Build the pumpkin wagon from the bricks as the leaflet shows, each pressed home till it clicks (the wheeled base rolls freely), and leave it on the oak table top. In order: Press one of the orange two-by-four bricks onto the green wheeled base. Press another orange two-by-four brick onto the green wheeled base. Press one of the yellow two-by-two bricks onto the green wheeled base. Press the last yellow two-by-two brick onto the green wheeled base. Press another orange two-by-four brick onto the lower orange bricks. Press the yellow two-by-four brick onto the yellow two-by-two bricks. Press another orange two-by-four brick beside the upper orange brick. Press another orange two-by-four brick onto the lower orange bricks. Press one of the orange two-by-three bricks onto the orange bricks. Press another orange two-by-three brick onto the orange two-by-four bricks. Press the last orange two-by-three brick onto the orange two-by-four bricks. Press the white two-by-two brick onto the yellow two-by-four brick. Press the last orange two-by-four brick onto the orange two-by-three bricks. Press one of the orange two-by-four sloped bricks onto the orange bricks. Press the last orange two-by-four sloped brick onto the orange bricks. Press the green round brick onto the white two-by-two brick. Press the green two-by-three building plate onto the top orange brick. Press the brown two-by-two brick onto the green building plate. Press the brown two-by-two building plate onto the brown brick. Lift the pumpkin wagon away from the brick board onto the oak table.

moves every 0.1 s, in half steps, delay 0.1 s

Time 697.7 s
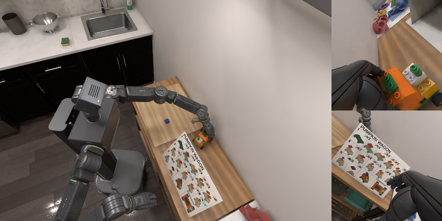C557 R479726279500600500595500533081t513490603i518589604m503590605r489590602l476588586e398718243 L577783392500600501437499578080t513507604i517416606m503414605r489415602l477417588e495728437

L496450502t499503500i501492497e506468508
L486430504i500497499
L470416507
L444410513i500499500
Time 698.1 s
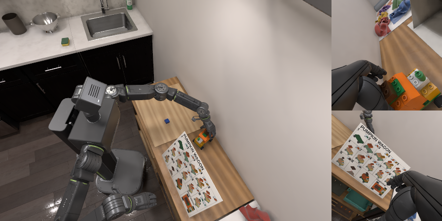C557 R479726279500600500595500533081t513490603i518589604m503590605r489590602l476588586e398718243 L575773392500600501437499578081t512510603i518411604m503411605r489411602l477414587e495722442

L419406520
L403410523
L399416523
L412434518e460462571
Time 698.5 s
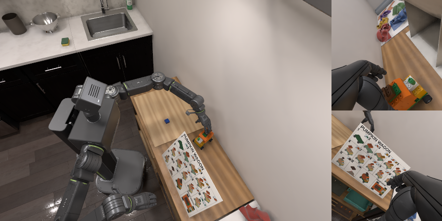C557 R479726279500600500595500533081t513490603i518589604m503590605r489590602l476588586e398718243 L561758395501600501437499578081t512510603i518411604m503411605r489411602l477414587e489714459

L432450514i500501500
L458470509
L478484505
hold
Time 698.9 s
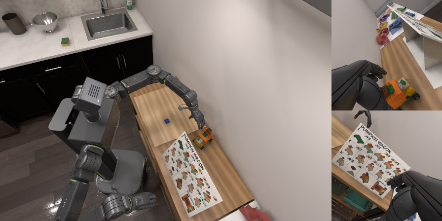C557 R479726279500600500595500533081t513490603i518589604m503590605r489590602l476588586e398718243 L553752397500600501437499578081t512510603i518412604m503411605r489411602l477414587e485710466

hold
hold
hold
hold
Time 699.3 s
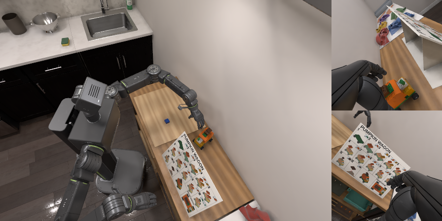C557 R479726279500600500595500533081t513490603i518589604m503590605r489590602l476588586e398718243 L552751397500600501437499578081t512510603i518412604m503411605r489411602l477414587e485710466

hold
hold
hold
hold
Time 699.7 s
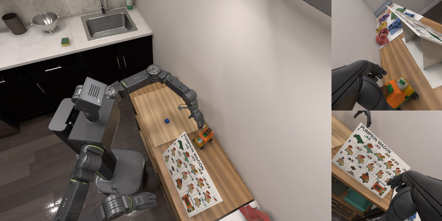C557 R479726279500600500595500533081t513490603i518589604m503590605r489590602l476588586e398718243 L552751397500600501437499578081t512510603i518412604m503411605r489411602l477414587e485710466

done
